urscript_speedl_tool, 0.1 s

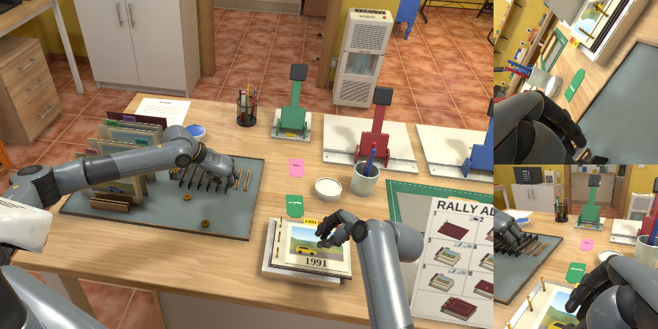R 204 734 577, -57 82 9, 16 1 99, 12, tips 17 32 123, 25 61 124, 6 61 124, -13 40 66. L -50 805 845, 12 93 34, -98 6 16, 13, tips 17 -32 123, 25 -62 125, 6 -61 125, -13 -41 66. Base. Camera 870, 2 65 76, 100 -3 0

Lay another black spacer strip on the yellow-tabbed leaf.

speedl(in_tool([0.000, 0.000, 0.000, 0.00, 0.00, 0.00]), a=5) # right
rq_move(223) # right
set_thumb([0.000, 0.000, 0.000]) # right
set_index([0.000, 0.000, 0.000]) # right
set_middle([0.000, 0.000, 0.000]) # right
set_ring([0.000, 0.000, 0.000]) # right
speedl(in_tool([-0.002, 0.000, 0.071, 0.03, -0.02, -0.01]), a=5) # left
rq_move(220) # left
set_thumb([0.000, 0.000, 0.000]) # left
set_index([0.000, 0.000, 0.000]) # left
set_middle([0.000, 0.000, 0.000]) # left
set_ring([0.000, 0.000, 0.000]) # left
set_base([0.000, 0.000, 0.00])
